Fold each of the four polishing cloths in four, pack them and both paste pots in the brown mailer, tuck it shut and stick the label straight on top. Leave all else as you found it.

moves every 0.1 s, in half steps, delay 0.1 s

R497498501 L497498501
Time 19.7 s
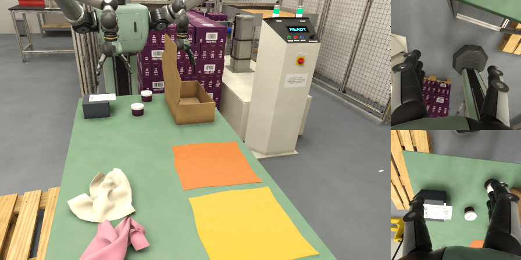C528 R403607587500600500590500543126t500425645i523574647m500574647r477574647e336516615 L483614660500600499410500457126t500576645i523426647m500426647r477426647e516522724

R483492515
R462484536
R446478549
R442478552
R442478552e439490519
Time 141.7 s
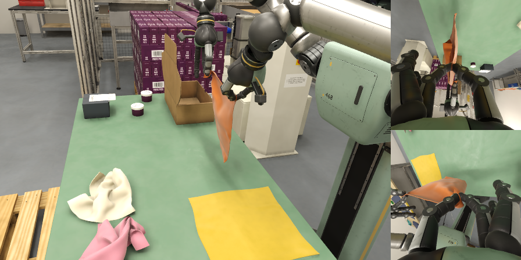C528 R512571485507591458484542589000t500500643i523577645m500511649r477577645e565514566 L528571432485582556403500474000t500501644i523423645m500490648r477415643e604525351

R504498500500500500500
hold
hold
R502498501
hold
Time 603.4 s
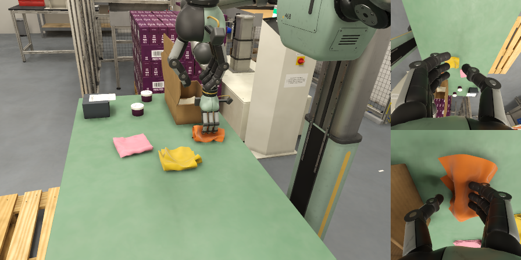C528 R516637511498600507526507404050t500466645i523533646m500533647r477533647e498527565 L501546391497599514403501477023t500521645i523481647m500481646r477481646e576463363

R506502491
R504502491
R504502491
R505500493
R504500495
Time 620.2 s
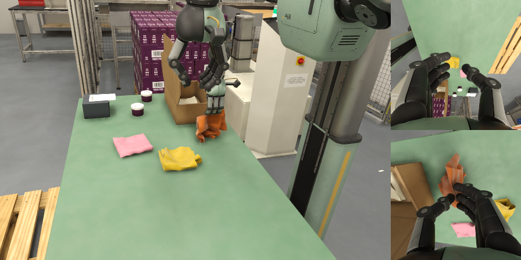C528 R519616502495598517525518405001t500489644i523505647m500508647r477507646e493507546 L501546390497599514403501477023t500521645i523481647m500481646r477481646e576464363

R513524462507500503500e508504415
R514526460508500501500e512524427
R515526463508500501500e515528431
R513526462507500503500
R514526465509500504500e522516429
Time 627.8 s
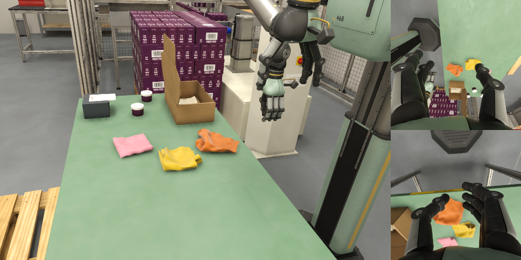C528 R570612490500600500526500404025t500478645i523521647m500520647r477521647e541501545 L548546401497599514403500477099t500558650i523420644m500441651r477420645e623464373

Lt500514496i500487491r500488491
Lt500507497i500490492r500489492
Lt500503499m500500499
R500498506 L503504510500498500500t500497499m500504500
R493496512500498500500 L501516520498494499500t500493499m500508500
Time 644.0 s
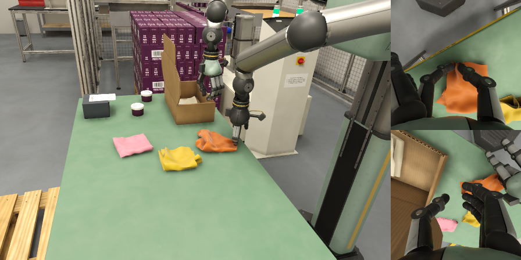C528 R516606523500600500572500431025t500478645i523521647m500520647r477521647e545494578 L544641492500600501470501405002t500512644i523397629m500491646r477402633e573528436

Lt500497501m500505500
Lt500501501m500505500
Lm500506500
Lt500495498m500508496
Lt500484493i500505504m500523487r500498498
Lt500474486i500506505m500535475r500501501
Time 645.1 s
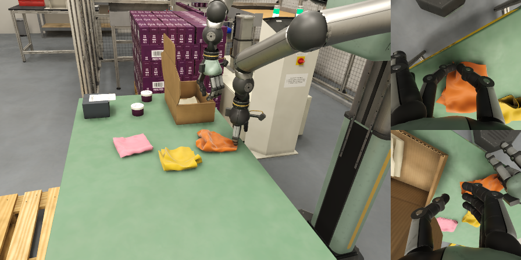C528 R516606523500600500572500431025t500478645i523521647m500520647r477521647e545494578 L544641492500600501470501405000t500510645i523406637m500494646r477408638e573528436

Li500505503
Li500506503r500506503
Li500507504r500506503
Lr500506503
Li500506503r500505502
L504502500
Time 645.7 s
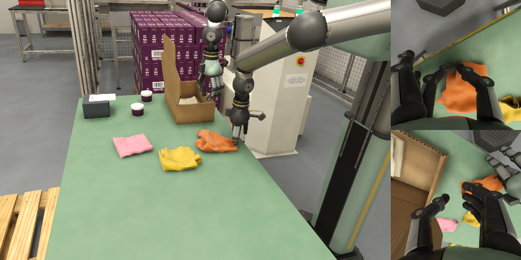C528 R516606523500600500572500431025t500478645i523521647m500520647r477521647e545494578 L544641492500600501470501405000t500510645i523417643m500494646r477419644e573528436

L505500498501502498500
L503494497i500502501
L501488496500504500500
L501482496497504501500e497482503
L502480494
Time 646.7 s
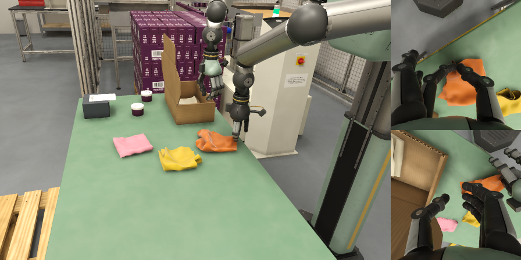C528 R516606523500600500572500431025t500478645i523521647m500520647r477521647e545494579 L544636491500600500466500406000t500510645i523422645m500495646r477423645e572524435

hold
L504496495501506503500
L504494491503512503500
L501490486503516503500
L498488484504520506500
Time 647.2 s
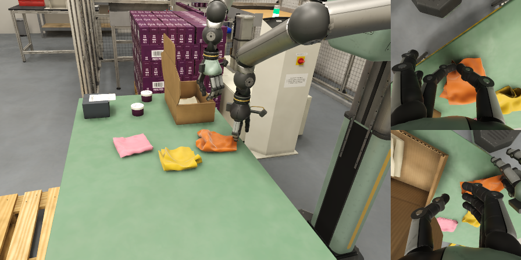C528 R516606523500600499572500431025t500478645i523521647m500520647r477521647e545494579 L544636490499600501461500408000t500510644i523422645m500495646r477423645e572523434

L498488484504522506500
L500488483504524506500
L500488483504524506500
L500488483504522506500
L501488481504522506500
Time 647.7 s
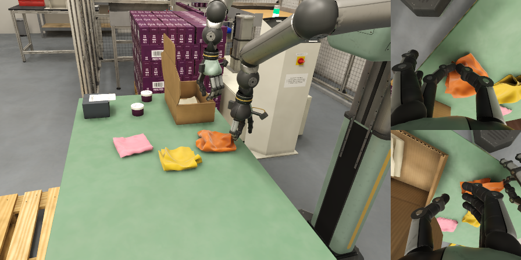C528 R516606523500600500572500431025t500478645i523521647m500520647r477521647e545494579 L543633486494600505442500418000t500508644i523422645m500494647r477423645e572519427

L499486482504522506500
L499490487504518506500e501482486
L502494490503514503500e502486490
hold
L503498499
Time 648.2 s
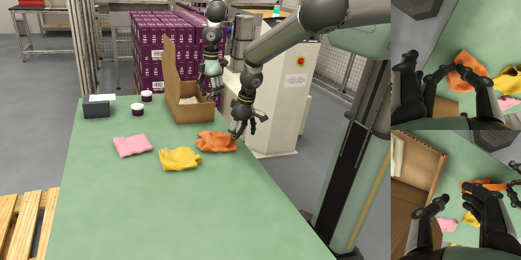C528 R516606523500600500572500431025t500478645i523521647m500520647r477521647e545493578 L542630483491599509429500429000t500508644i523422645m500494647r477423645e572514421

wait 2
Rt500499500i500501500m500501500r500501500
Rt500492502i500512503m500508502r500511503
Rt500475505i500532505m500525504r500532505
Rt500461503i500559496m500541502r500559496
Rt500456499i500561486m500543498r500562486
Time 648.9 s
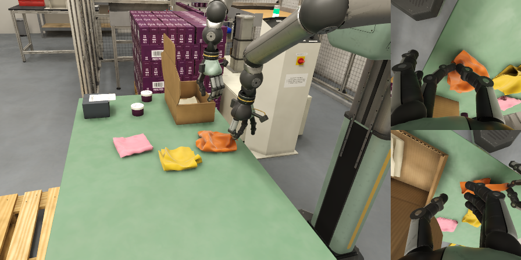C528 R516606523500600500572500431052t500465649i523541652m500535650r477540652e545493578 L542630483491599509430500429000t500508644i523422645m500494647r477423645e573514421

Rt500468496i500543483m500532495
Rt500481496i500522487r500522488
Rt500488496i500513491r500512492
Ri500509494r500509493
Rt500498498i500507494m500498500r500507494
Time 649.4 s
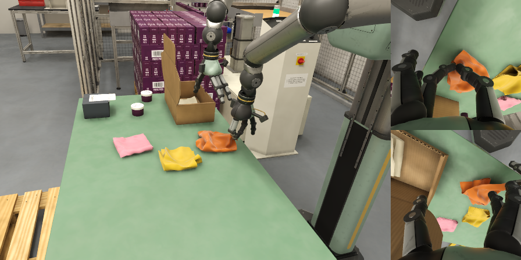C528 R516606523500600500572500431126t500428647i523595635m500573647r477595635e545493578 L542630483491599509430500429000t500508644i523422645m500494647r477423645e573514421

R504500495t500504499m500494500
R504502491t500508500m500491500
R503504486t500510500m500490500
R505508483t500510500m500490500
R507510483t500509500m500490500
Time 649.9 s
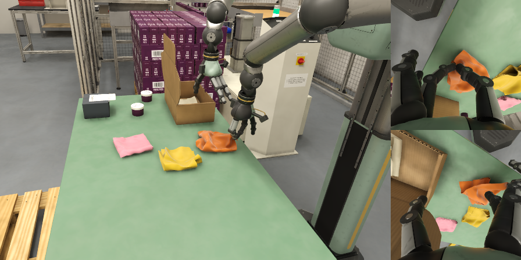C528 R516607521500600500572500431111t500434645i523598633m500563647r477601631e544494576 L542630483491599509430500429000t500508644i523422645m500494647r477423645e573514421

R507510483t500507500m500489500
R504510484t500506499m500489500
R504510484t500506499m500488500
R506510485t500507499m500488500
R505512487t500508500m500488500
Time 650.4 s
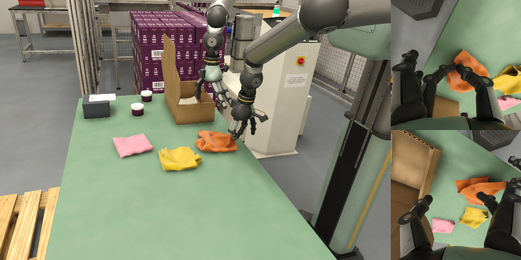C528 R517610517500600500572500431085t500444645i523598633m500546647r477601631e543497572 L542630483491599509430500429000t500508644i523422645m500494647r477423645e573514421

R505514487t500509500m500488500
R503514486500500500500t500509500m500488500
R503514488t500509500m500488500
R504514491t500509500m500488500
R504514491t500509500m500488500
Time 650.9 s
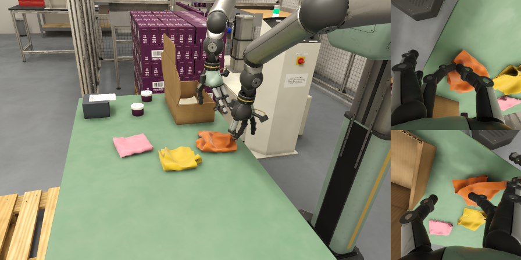C528 R517614514500600500572500431059t500454645i523598633m500531647r477601631e542499570 L542630483491599509430500429000t500508644i523422645m500494647r477423645e573514421

R502514490t500510500m500495500
R504516491t500511500m500495500
R503516493t500512500
R503516493t500512500
R503516493t500509500
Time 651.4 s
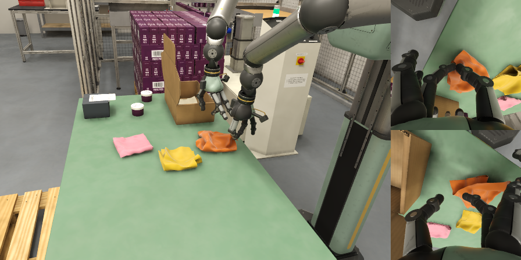C528 R517619512500600500572500431032t500470645i523598633m500519647r477601631e541504566 L542630483491599509430500429000t500508644i523422645m500494647r477423645e573514421

R503516493t500506498i500503497m500489496r500500499
R502516494t500501500i500505496m500499500r500502498
R501516496t500503500m500502500r500502498
R503518497t500505499i500504496m500496499r500502498
R503518497t500513496i500499500m500483493r500499501
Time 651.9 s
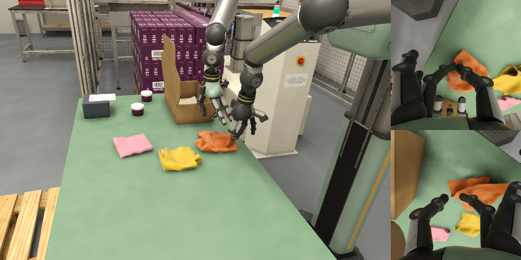C528 R517624510500600500572500431022t500477645i523600631m500517646r477600632e541507564 L542630483491599509430500429000t500508644i523422645m500494647r477423645e573514421

R503516497t500501500i500502498m500502501r500503497e498508484
R503516497t500499501i500502498
R503516497i500506495m500512504
R503518499i500503498
R501516498i500504496r500504496 L503498499
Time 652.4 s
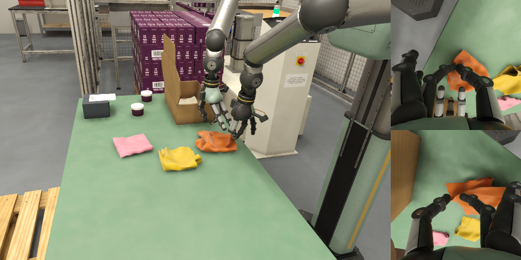C528 R518629510500600500572500431018t500481644i523598633m500516646r477599632e541509562 L542630483491599509430500429000t500508644i523422645m500494647r477423645e573514421

R503512499
R504508500i500502498
R503504499
hold
hold
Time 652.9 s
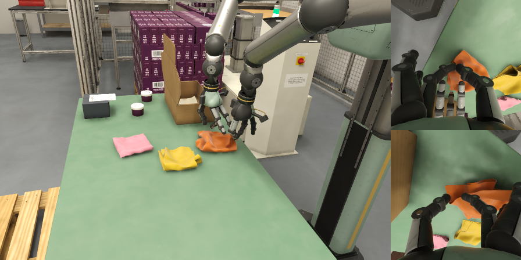C528 R517633510500600500572500431021t500480645i523602629m500518647r477599632e541512561 L542630483491599509430500429000t500508644i523422645m500494647r477423645e573514421

hold
R502502501t500498500m500502500
R500508500e501520498
R500514500e501524496
R500516500500502500500e501528496
R499518497
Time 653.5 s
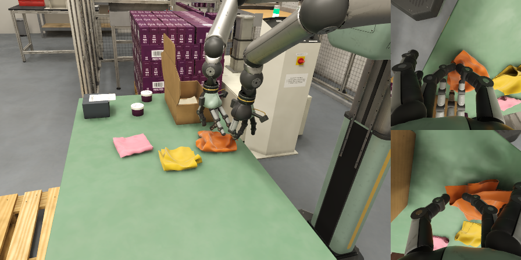C528 R517635510500600500572500431024t500479645i523602629m500520647r477599632e541514561 L542630483491599509430500429000t500508644i523422645m500494647r477423645e573514421

R499518497502502501500
R499512497
R500510500
hold
hold
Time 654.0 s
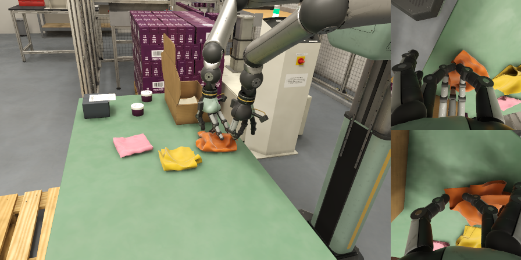C528 R516639509500600501571501430024t500478645i523602629m500520647r477599632e541519560 L542630483491599509430500429000t500508644i523422645m500494647r477423645e573514421

hold
R501502498
R501504498
R503506499
R503506499
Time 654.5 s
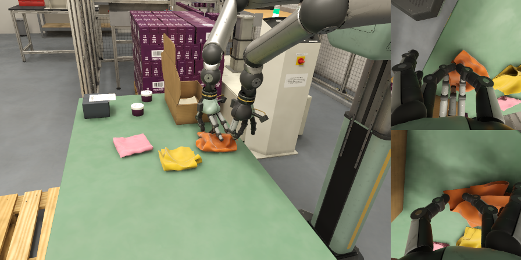C528 R516640509500600501571501430024t500478645i523602629m500520647r477599632e541520559 L542630483491599509430500429000t500508644i523422645m500494647r477423645e573514421

R504506500
R503504499
hold
hold
hold
Rt500503500m500497500r500503497
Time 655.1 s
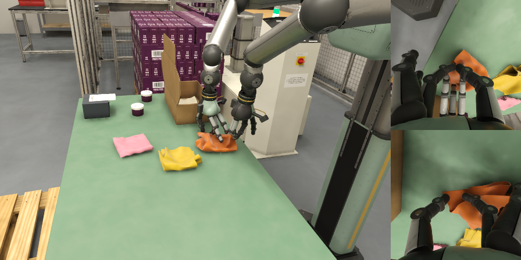C528 R516641509500600501571501430023t500479644i523602629m500520646r477599632e541520559 L542630483491599509430500429000t500508644i523422645m500494647r477423645e573514421

Rt500504500m500496500
R504502501
Rt500504501m500496501
Rt500504501m500496501
Rm500496500
Rt500505500m500495500
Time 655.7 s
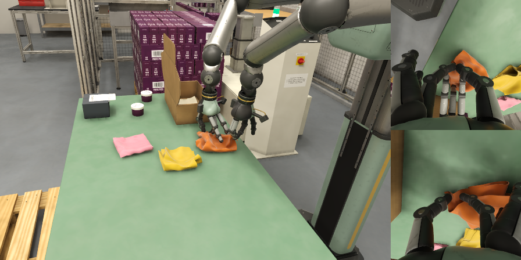C528 R516641509499600501571501430012t500484645i523602629m500513647r477599633e541520559 L542630483491599509430500429000t500508644i523422645m500494647r477423645e573514421

Rt500505500m500495500
Rt500505500m500495500
Rt500505500m500495500
Rt500505500m500495500
Rm500495500
Rt500500499m500494500
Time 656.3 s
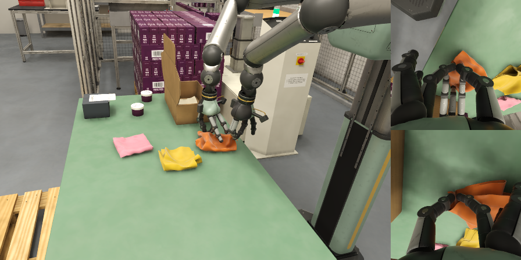C528 R516641509499600501571501430000t500490645i523602629m500508647r477599633e541520559 L542630483491599509430500429000t500508644i523422645m500494647r477423645e573514421

Rt500507497i500499501m500490496
Rt500518491i500495504m500475485r500501499
R502504501t500528485i500494505m500464474r500498502
Rt500529483i500494505m500461471r500495504
Ri500494505r500494504
Ri500493505r500494504
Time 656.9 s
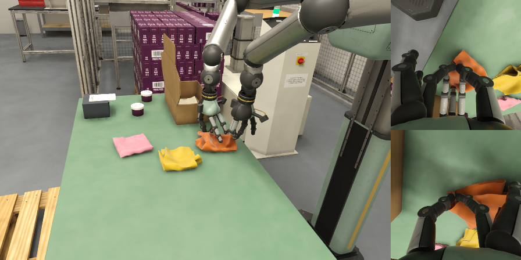C528 R516641509499600501571501430000t500490645i523596634m500506646r477595636e541520559 L542630483491599509430500429000t500508644i523422645m500494647r477423645e573514421

Ri500493505r500495504
Ri500493504r500493504
Ri500493504
Ri500493504
Ri500493504r500495503
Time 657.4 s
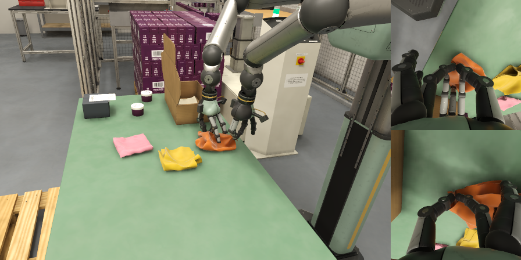C528 R516641509499600501571501430000t500490645i523586641m500506646r477586641e541520559 L542630483491599509430500429000t500508644i523422645m500494647r477423645e573514421

Ri500494503r500494503
hold
Ri500497501
Ri500497501r500497501
Rr500497501
Rr500497501
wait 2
R503500499 L501496498
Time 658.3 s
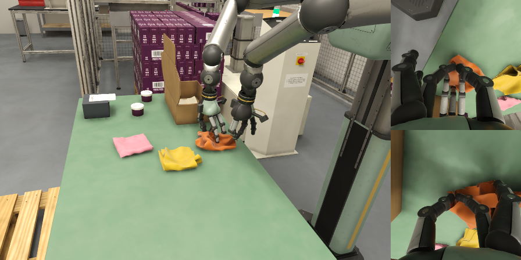C528 R516641509500600501571501430000t500490645i523577645m500506646r477579644e541520559 L542630483491599509430500429000t500508644i523422645m500494647r477423645e573514421

R503498499500496500500 L501494496500502500500
R502492501500492500500 L502492494500504500500
R504484501500490500500 L505488493500504500500
R504478500500490500500 L506484491500504500500
R504476500500490500500 L506484490500504500500
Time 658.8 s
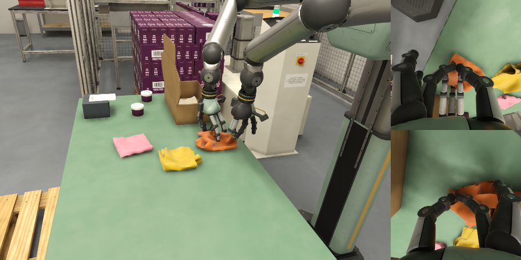C528 R516639509500600500576500435000t500490645i523577645m500506647r477578645e541518560 L542628481491599509428500431000t500508644i523422645m500494647r477423645e573512419

R502474501500488500500 L504482489498504499500
R502474501500488500500 L504480489498506499500
R503474499500488500500 L503480488
R503472499500486500500 L504480484499506497500
R505466498500484500500 L507476483499508497500
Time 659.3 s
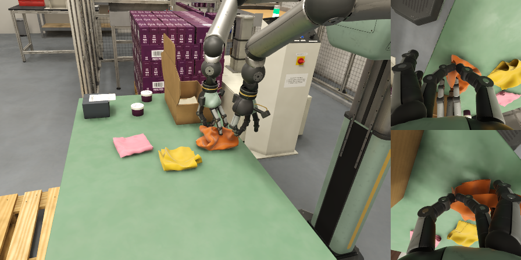C528 R516632509500600500583500444000t500490645i523577645m500506647r477578645e541513561 L543623478492599509424500435000t500508644i523422645m500494647r477423645e573508416

R507464499500480500500 L507472483498508499500
R508460497500478500500e497468497 L507468481498510499500
R510460496500478500500e499468497 L506466481498510499500
R511456494500478500500e501468498 L507466477499510497500
R513456494500480500500e501470503 L508464475499510497500
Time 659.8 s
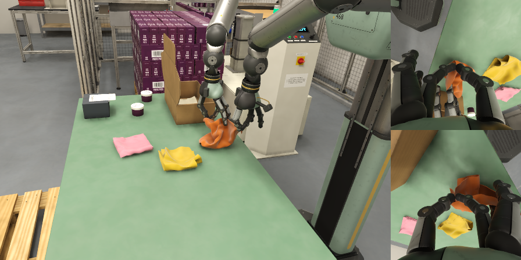C528 R518623509500600500592500460000t500490645i523577645m500506647r477578645e541506562 L544616474494600508419500441000t500508644i523422645m500494647r477423645e574502413

R513454494500480500500e502468501 L508462475498510499500
R513452494500478500500 L507460477498510499500
R516454493500478500500 L510462476498510499500
R517452490500478500500 L511462472497510497500
R520448488500478500500 L510460470497512497500
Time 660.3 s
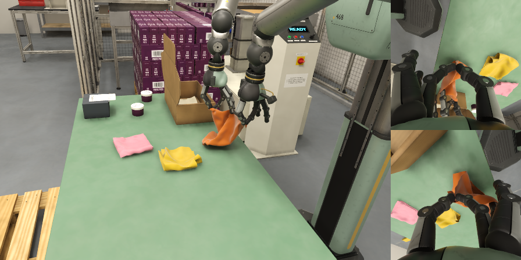C528 R521610507500600499598500479000t500490645i523577645m500506647r477578645e541496564 L546606467496600507414500449000t500508644i523422645m500494647r477423645e577494407

R524448488502478501500 L510458470496512499500e516462483
R525450486502478501500 L513458468496512499500e517460485
R526450489501478498500 L513458467496512499500
R526450493501478498500 L512458464496510499500
R524452494502478501500 L512458466496510499500
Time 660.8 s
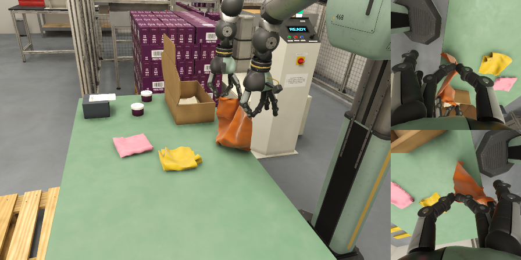C528 R527597503500600499600500498000t500490645i523577645m500506647r477574646e543487564 L549595459498600505409500459000t500508644i523422645m500494647r477423645e582484402

R525456497502478501500e509464493 L510460465496510499500
R525458502504480500500 L510462463494508498500
R526460506504482500500 L510462463494506498500
R527462502503482499500 L512460475498506499500m500540470
R526456495500484500500 L512460481498506499500
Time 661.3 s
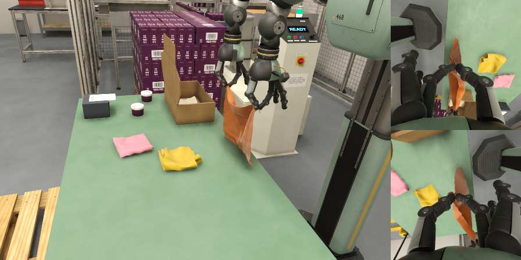C528 R533584501500600500599500513000t500490645i523577645m500506647r477577645e546478564 L551584451499600502405500467000t500508644i523422645m500493647r477423645e588476396

R526458493500486500500 L514460482496506499500
R526460495500488500500 L513462484496506499500
R524462494500490500500 L512464486498506499500
R520470497500492500500 L512470487498504499500
R516476498500494500500 L508478490498504499500e511482500
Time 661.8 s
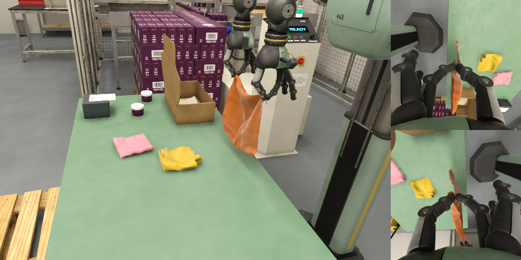C528 R539574499500600500597500524000t500490645i523577645m500506647r477577645e549471566 L554574447500600500404500473000t500508644i523422645m500493647r477423645e594469393

R509488499 L505488498
L504496501
hold
hold
hold
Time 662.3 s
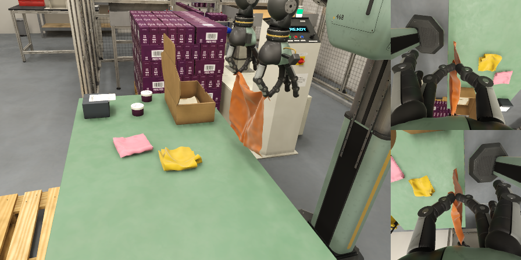C528 R540572499500600500597500526000t500490645i523577645m500506647r477577645e549469566 L555572446500600500403500474000t500508644i523422645m500493647r477423645e596467393

hold
hold
L504500501
hold
R502498501
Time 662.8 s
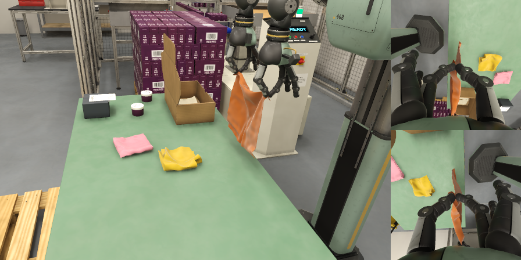C528 R540572499500600500597500526000t500490645i523577645m500506647r477577645e549469566 L555572446500600500403500474000t500508644i523422645m500493647r477423645e596467393

hold
hold
hold
hold
hold
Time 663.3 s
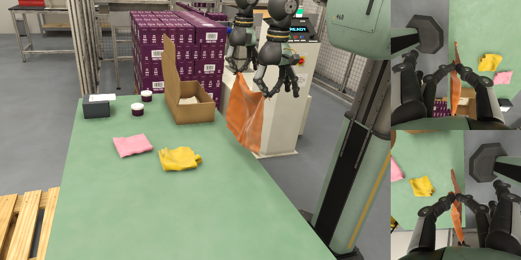C528 R540572499500600500597500526000t500490645i523577645m500506647r477577645e549469566 L555572446500600500403500474000t500508644i523422645m500493647r477423645e596467393

hold
hold
hold
hold
hold
